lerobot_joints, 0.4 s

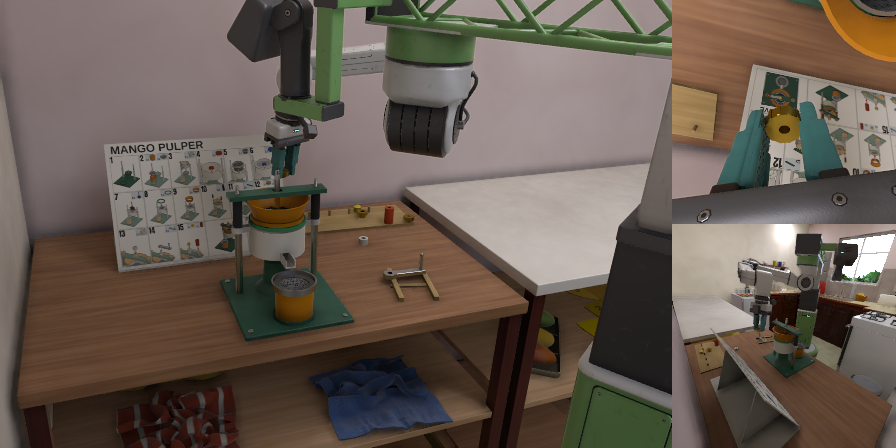R joints 73 99 -95 111 -90 76 -134, 749 -124 237, 16 -2 -99, 13 99 0, 28. Torso joints 413. Base. Camera -175 910 703, 55 -74 -40, -79 -61 4
{"j1.pos": 72.8, "j2.pos": 99.0, "j3.pos": -95.3, "j4.pos": 111.5, "j5.pos": -90.3, "j6.pos": 75.7, "j7.pos": -133.5, "grip.pos": 30, "t1.pos": 412.8, "forward.pos": 0.0, "left.pos": 0.0, "turn_left.pos": 0.0}

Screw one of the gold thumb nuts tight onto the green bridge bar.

{"j1.pos": 65.2, "j2.pos": 101.1, "j3.pos": -90.0, "j4.pos": 118.3, "j5.pos": -85.2, "j6.pos": 77.1, "j7.pos": -148.0, "grip.pos": 0, "t1.pos": 412.8, "forward.pos": 0.0, "left.pos": 0.0, "turn_left.pos": 0.0}
